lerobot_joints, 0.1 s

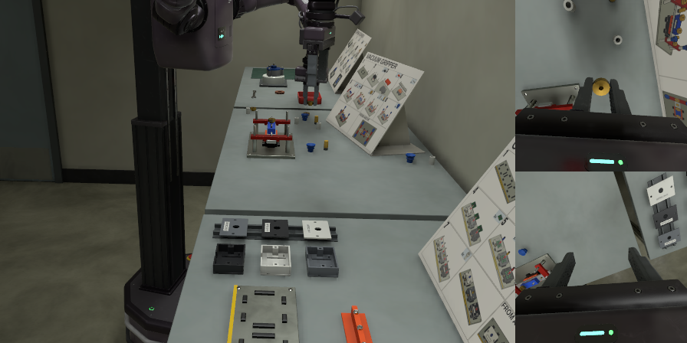R joints 146 45 -145 94 -79 35 130, 494 -349 1155, 0 0 -100, -10 -100 0, 79. L joints 105 54 -115 124 -74 -1 70, 382 209 963, 0 0 -100, 100 4 0, 24. Torso joints 784. Base. Camera 699 -1585 1390, -25 90 -36, 96 28 2
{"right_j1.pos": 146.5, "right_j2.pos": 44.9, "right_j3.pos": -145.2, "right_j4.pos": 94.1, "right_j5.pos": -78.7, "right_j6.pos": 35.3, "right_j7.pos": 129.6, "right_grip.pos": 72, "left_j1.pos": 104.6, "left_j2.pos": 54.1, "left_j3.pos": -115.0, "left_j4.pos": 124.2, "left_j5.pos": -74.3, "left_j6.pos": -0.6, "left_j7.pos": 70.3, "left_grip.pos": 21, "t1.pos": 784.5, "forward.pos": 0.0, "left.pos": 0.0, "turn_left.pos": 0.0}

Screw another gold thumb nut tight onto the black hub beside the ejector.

{"right_j1.pos": 146.7, "right_j2.pos": 44.9, "right_j3.pos": -145.2, "right_j4.pos": 94.0, "right_j5.pos": -78.8, "right_j6.pos": 35.4, "right_j7.pos": 129.5, "right_grip.pos": 72, "left_j1.pos": 106.4, "left_j2.pos": 44.2, "left_j3.pos": -115.7, "left_j4.pos": 125.4, "left_j5.pos": -71.3, "left_j6.pos": 1.2, "left_j7.pos": 92.8, "left_grip.pos": 1, "t1.pos": 783.9, "forward.pos": 0.0, "left.pos": -0.1, "turn_left.pos": 0.0}
